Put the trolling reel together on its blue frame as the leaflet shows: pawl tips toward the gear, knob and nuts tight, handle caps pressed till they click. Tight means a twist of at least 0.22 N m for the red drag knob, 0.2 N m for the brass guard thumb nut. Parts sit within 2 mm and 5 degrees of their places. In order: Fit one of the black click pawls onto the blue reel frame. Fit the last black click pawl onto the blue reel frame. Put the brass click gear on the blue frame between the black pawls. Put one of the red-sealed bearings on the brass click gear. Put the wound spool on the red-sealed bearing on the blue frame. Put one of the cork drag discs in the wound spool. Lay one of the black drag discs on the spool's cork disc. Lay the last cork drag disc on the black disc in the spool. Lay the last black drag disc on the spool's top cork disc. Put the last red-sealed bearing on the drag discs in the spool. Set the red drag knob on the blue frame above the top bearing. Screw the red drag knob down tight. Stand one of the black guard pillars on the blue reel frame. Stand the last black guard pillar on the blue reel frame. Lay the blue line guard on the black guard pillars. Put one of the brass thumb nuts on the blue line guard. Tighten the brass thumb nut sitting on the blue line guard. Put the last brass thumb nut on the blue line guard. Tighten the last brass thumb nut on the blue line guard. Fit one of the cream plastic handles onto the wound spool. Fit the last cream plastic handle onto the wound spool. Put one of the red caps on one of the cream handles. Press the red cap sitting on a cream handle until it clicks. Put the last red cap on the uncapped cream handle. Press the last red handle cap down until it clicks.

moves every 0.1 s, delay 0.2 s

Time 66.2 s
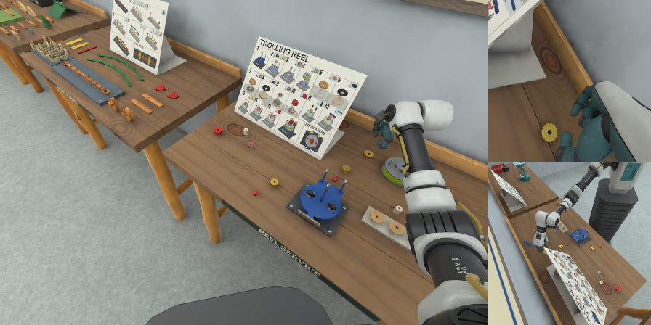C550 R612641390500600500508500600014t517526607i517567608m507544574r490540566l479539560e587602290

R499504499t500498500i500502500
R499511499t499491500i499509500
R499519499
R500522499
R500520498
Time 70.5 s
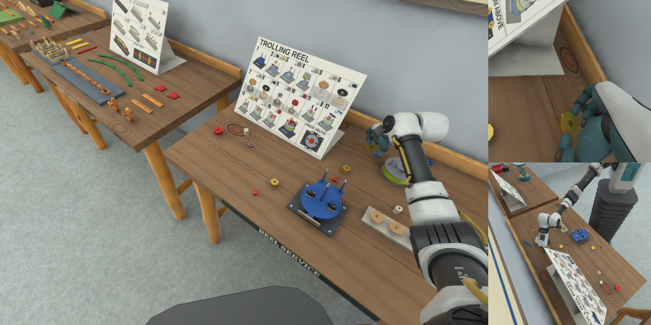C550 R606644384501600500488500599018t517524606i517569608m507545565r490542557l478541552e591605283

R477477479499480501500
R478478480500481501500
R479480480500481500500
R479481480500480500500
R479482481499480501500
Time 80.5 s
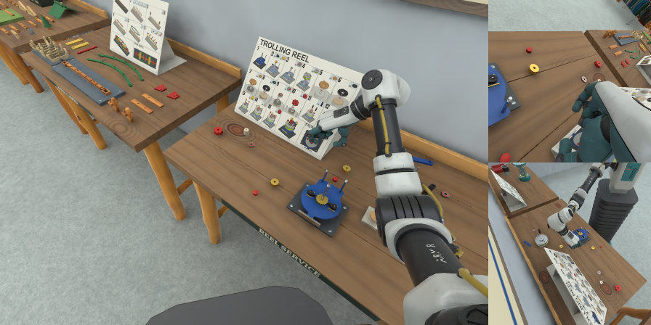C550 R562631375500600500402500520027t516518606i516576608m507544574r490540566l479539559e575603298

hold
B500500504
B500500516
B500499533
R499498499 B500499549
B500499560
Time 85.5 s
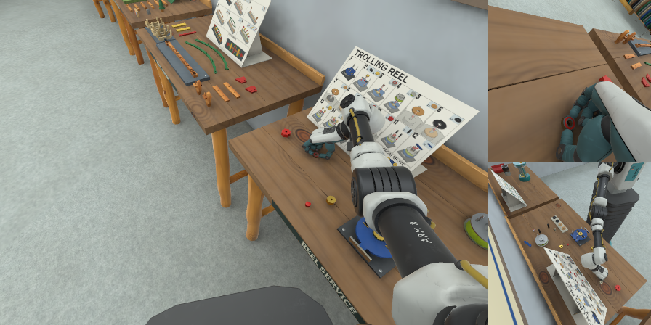C550 R564660390500600500409500542009t517529606i518563608m506544574r490540566l479539560e564594309

Rl501500497
Rt501504499i501496499m500500497r500500497
Rm500500497r500500497l501501498
Rm500500497r500500497l500500498
Rm500500497r500500497l500500498
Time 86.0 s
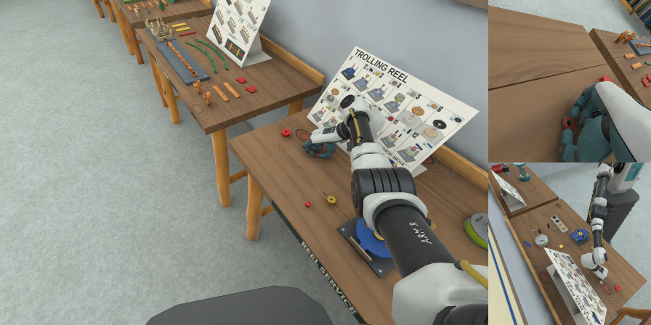C550 R564660390500600500409500542008t518530606i518562607m506544571r490540563l479539557e564595309

Rm500500497r500500497l500500498
R499498498
R499497498m500501497r500501498l500501498
R499494498
R499490497t499501499m500500499r499502500
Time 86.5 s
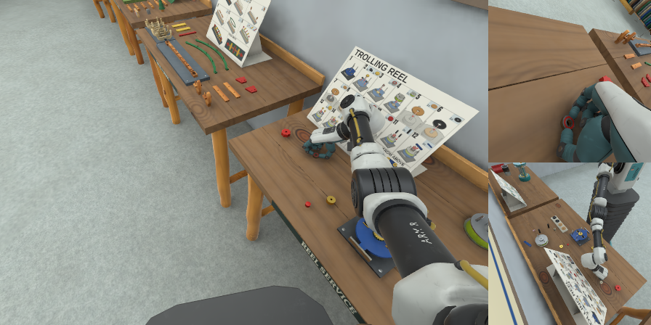C550 R564660390500600500409500542008t518530606i518562608m506544566r490540559l479540553e564595309

R499482497i500497499m500500502l500500501
R499475494t500502500i500498500r500500502
R498465491m500500502l500500502
R498467489t500504501i500496501m500499508r500498507l501499506
R498479493t500504501
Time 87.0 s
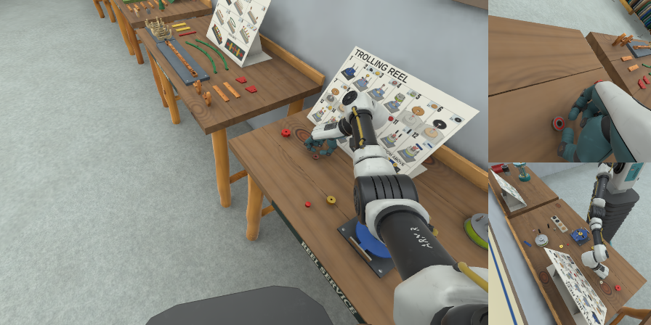C550 R564654389500600500409500542005t517532606i518559607m506544566r490542559l478540553e566598306

Rt500504500i501496500
Rt500503500i501495500
R499498499500500500500t500503500
Ri500497500
Rt500504500
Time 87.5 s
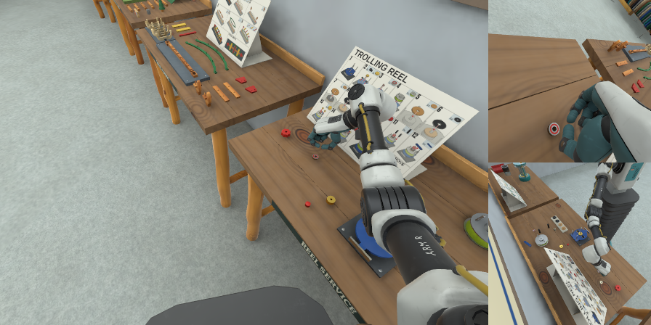C550 R564646387500600500409500542000t518537607i519553608m506543574r490540566l479539559e569601302

Rt500505499
Rt500502498i500497498
Rt500502498m500500498r500501498l500500498
R499500499500499500500t500501498i500498498r500500498
R498503499500497500500t500496500i499505500m500500499r500500499l500500499
R498507500500496500500t500489501i498514500m500500501r500500501l500500501
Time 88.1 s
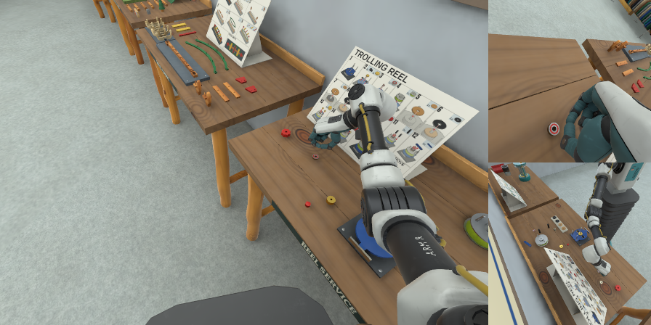C550 R564646387500600500409500542000t517540606i519551608m507543572r490540564l479539558e569601302

R498510500500494500500t500486500i498517500m500500502r500500502l500500502
R498511500500494500500t499489500i498513500
R498509499i499506500
R498507498t500497500
hold
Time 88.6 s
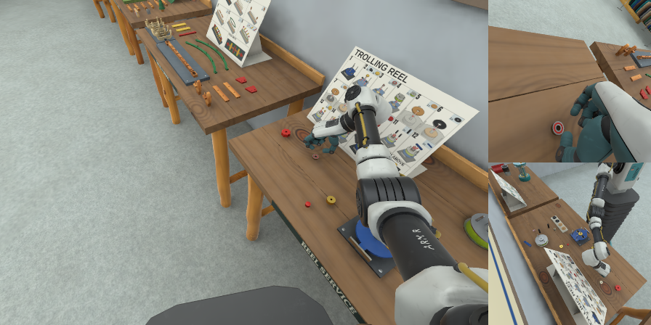C550 R564652387500600500406500534017t517525606i517570608m507543574r490540566l479539559e566598306

hold
hold
hold
R499506499
R499513499501499499500
R499515499
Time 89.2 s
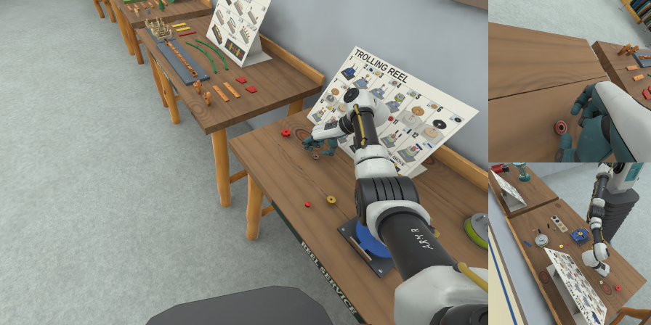C550 R563653387500600500406500534018t517524606i517570608m507543574r490540566l479539559e566598306

R500511499
R500507498500500500500
R499503498
R499500498
hold
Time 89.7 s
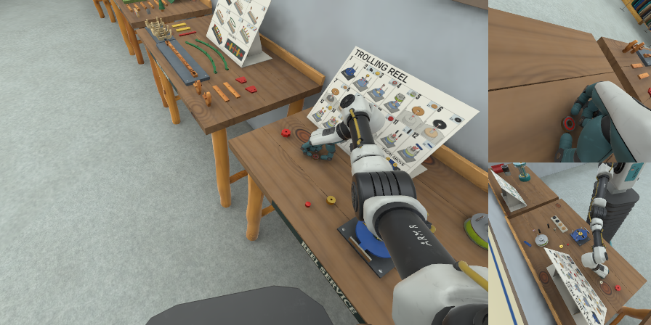C550 R564660387500600500406500533018t517524606i517570608m507543574r490540566l479539559e564596308

R499499498
hold
Ri500501501
Rt500505500i500496501
hold
Ri500495500
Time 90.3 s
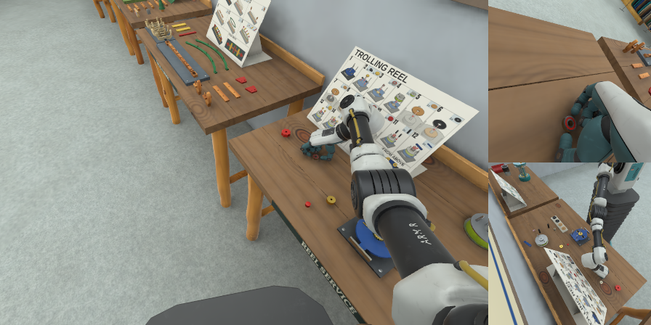C550 R564660388500600500406500533017t517525606i517569607m507543574r490540566l479539559e564595308

Rt500502500i500495500
Ri500495500
Rt500502500i500496501
Rt500499500i500499500
Rt500502498i500498498m500500497r500500498l500500498
Rr500500497l501500497
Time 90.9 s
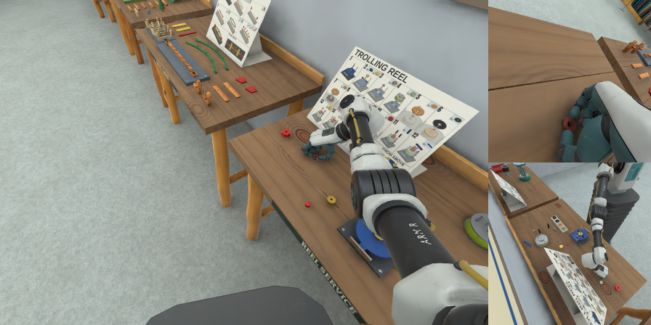C550 R563660388500600500406500533009t517529607i518563608m507543574r490540566l479539559e564595308

Rt501504499i501496499m500500497r500500497
Rt500502500i500498500m500500497r500500497l501500498
Rt500501500m500500497l500500498
Rr500501498l500501498
Ri500497500
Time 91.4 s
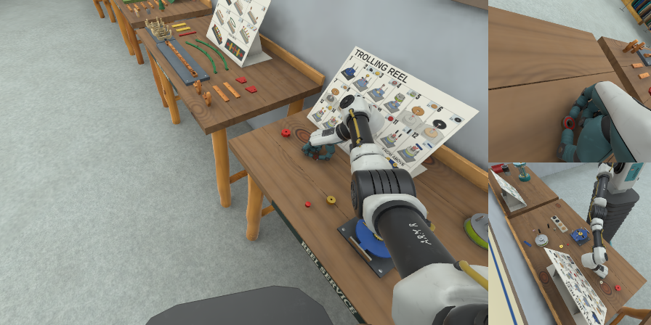C550 R564660388500600500406500533008t517530606i518562607m507544570r490540562l479540556e564595308

R499497498t500501499m500501499r500501499
R499495498t500502499i500496499m500501498r500501498l500500499
R499492498i500497499
R499487498t500500499i500498499r500501499
R499479496m500500501r500500501
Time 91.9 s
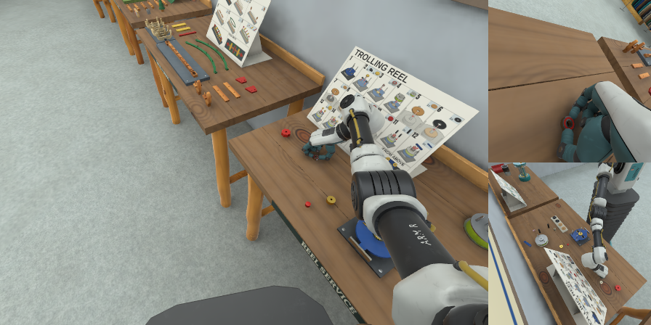C550 R564659387500600500406500533008t517531606i518562608m507544567r490541559l479540554e564596308

R498470493500501500500l500500501
R498461488t500502500i500497499
R497454485
R497450483
R496450482t500502499
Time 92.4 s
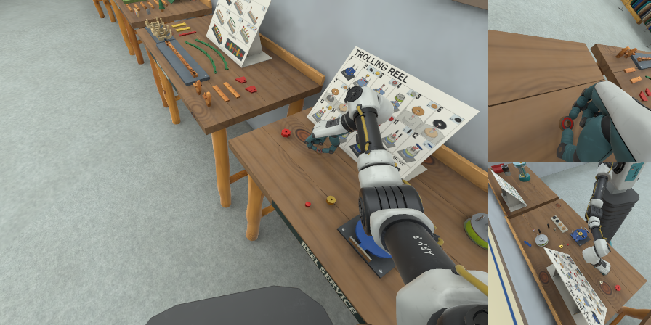C550 R563646384501600500406500534008t518530606i518561608m507544567r490541560l478540554e568601303

R497452483i501496499m500500499r500500499l501500499
R497458485t500503498i501495498
R497470488m500500498r500501498l500501498
R497483491
R498492494
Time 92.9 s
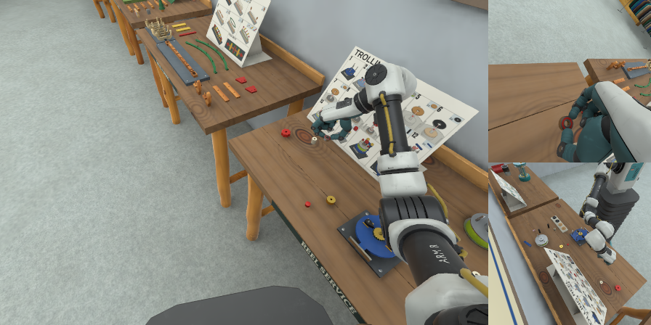C550 R562622376501600501406501534007t518531607i518562608m507544566r490542559l479541553e578602297

hold
hold
hold
B497499500
B489498500
B478495500
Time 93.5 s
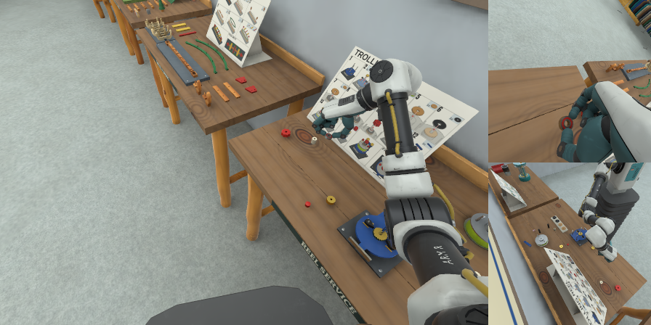C550 R562621375500600500406500534007t518531607i518562608m507544565r490542558l478541552e579602296

B466492500
B456490500
B449489500
B444487500
B441486500
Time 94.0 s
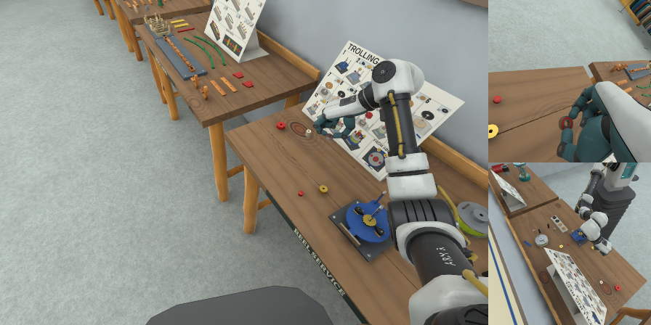C550 R562621374500600500406500534007t518531607i518562608m507544565r490542558l478541552e582602292

B441487500
B444487500
B448488500
B456490500
B465492500
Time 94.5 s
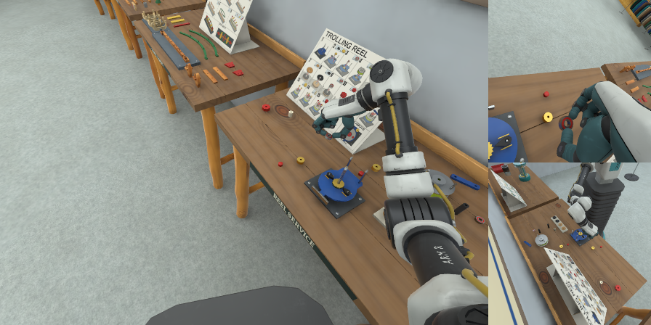C550 R561621375500600500406500534007t518531607i518562608m507544565r490542558l478541552e580602295

B475494500
B487497500
hold
hold
hold
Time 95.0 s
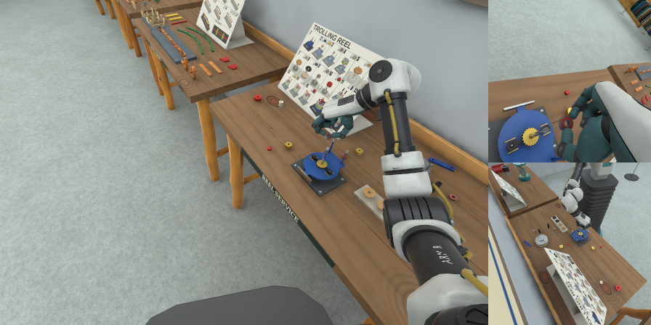C550 R561621376500600501406500534007t518531607i518562608m507544565r490542558l478541552e578602299

hold
hold
hold
hold
hold
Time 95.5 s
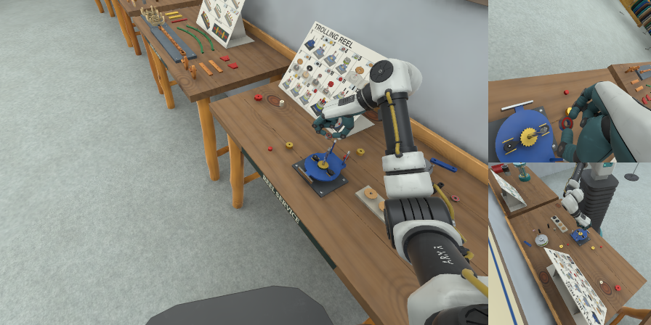C550 R562621375500600500406500534007t518531607i518562608m507544565r490542558l478541552e579602296

R499499498
R501499493
R502500487
R503503485
R502507486
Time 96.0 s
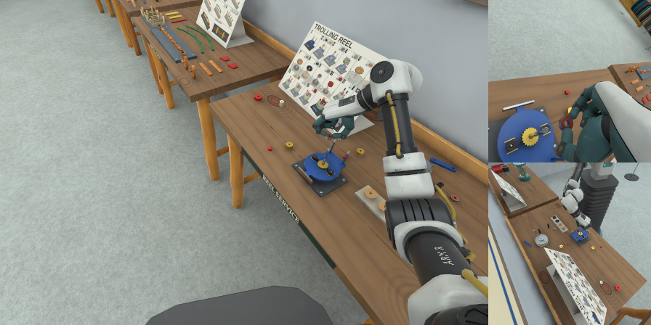C550 R562621373500600500406500534007t518531607i518562608m507544565r490542558l478541552e581603294

R501509492
R499509496t499503499i501494497m500500499r499500499
R499506499
hold
hold
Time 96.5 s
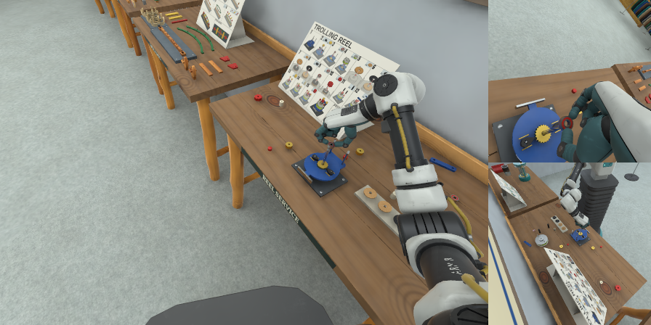C550 R563625370500600500406500534007t518531607i518561608m507544565r490542558l478541552e584605290

hold
hold
hold
R499498500499499497500
R498498500499500493500
R497498501499500489500
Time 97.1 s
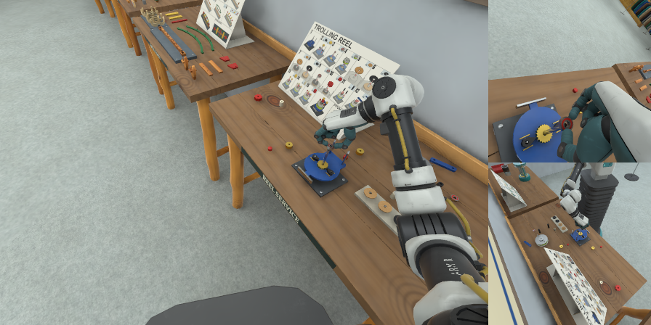C550 R563626369501600500406501534007t517530607i518561608m507544565r490542557l478541552e583605291

R497498501498500487500
R497498501498500489500
R498499499499500492500
R499498499500500495500
hold
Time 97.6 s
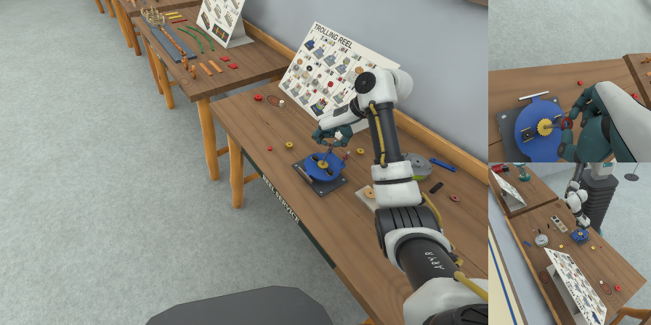C550 R563626370517599497407517534007t517530607i518561608m507544564r490542557l478541552e575607295

hold
hold
R499499498
R499500498
R500501498
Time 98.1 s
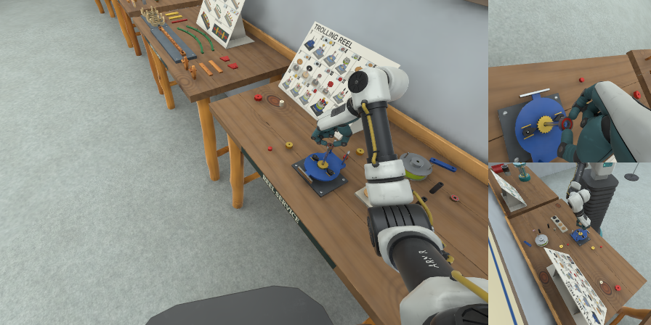C550 R563626370521598497408521534007t517530607i518561608m507544564r490542557l478541552e573607295

R500501499
R500501499
R499500499
R499501499
R499502499
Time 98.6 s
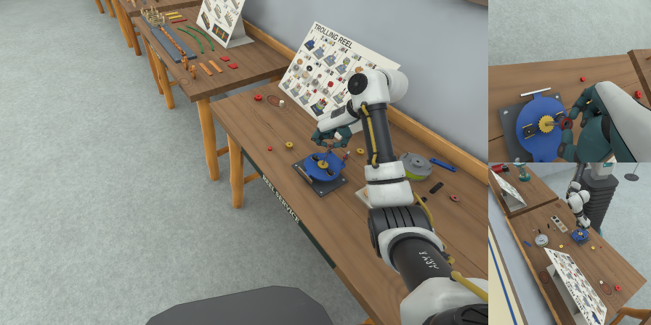C550 R563627370521598497408521533007t517530607i518561608m507544564r490542557l478541552e573607295

R499503498
R499503498
R499503499
R499502499
R499502499
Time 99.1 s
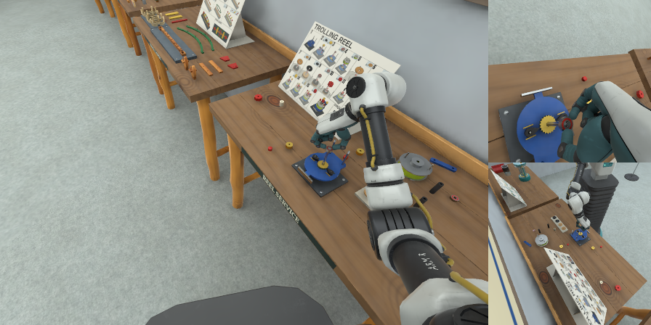C550 R563630370521598497408521534007t517530608i518561607m507544564r490542557l478541552e573608294

R499501499
R499501499
R500503498
R500504498
R500504499t501504497i501496498
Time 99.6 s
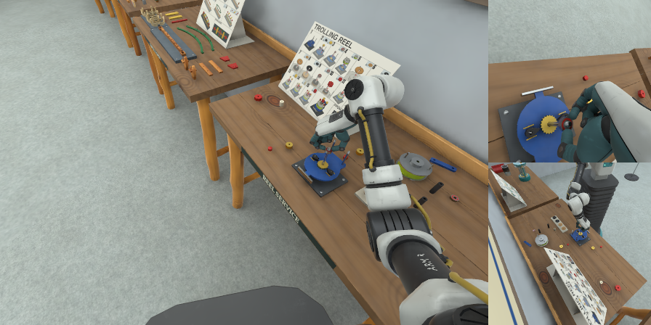C550 R563632370521598497408521534007t517530608i518561607m507544564r490542557l478541552e572609294

R499504499
R499505499500500501500
R499504498
R499504498
R499504499
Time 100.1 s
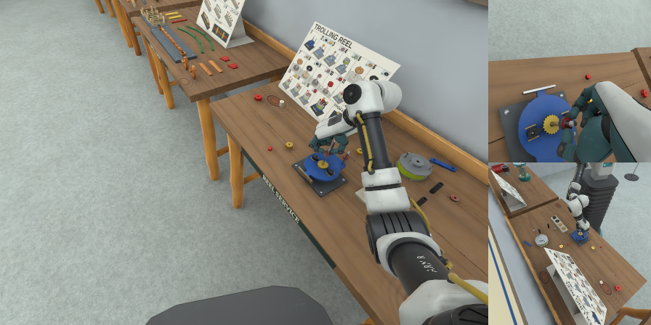C550 R563635370520598497408520533007t518531607i518561608m507544564r490542557l478541552e572610293

R499504499
R499504499
R499504498
R499505498
R499504499500500501500
